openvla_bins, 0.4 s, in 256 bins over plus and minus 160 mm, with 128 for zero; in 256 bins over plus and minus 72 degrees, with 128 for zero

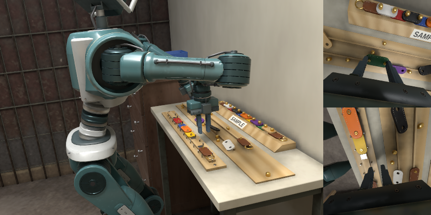R 163 85 1105, 10 95 29, 96 -16 22, 22. L 170 -16 1410, 42 84 34, 21 27 -94, 51. Base. Camera 1283, -9 -95 -29

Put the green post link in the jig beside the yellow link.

169 146 57 128 129 129 50 117 156 39 124 124 140 115 128 128 128
